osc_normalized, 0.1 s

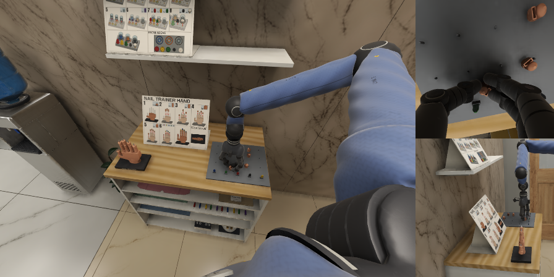R 557 -389 34, -4 -2 -100, -75 -66 4, 6, tips 0 -17 176, 15 7 176, -15 17 178. Head -26 43. Camera 130 -44 746, 65 -31 -69, -43 -90 0

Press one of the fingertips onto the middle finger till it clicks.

[0.000, 0.000, 0.019, 0.000, 0.000, 0.000, 1.00, 0.000, 0.000, 0.000, 0.000, -0.007, 0.003, 0.000, -0.007, -0.001, 0.000, 0.000]
